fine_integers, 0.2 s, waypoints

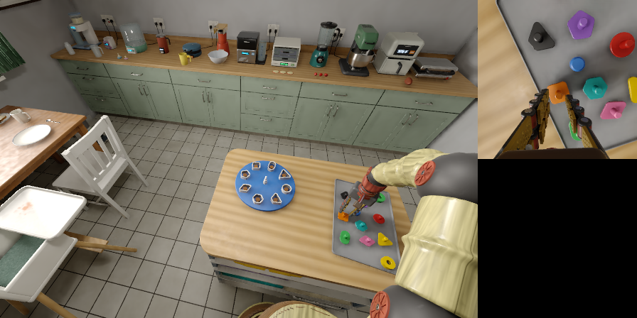R 619 -121 72, 1 1 -100, -35 -94 -1, 30. Base. Camera 53 214 916, 62 22 -75, 33 -94 0
61918,-12141,7242,-30790,5638,-127,2972,0,0,0

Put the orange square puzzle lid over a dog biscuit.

61838,-12408,6633,-30855,5656,-138,2973,37,70,-1
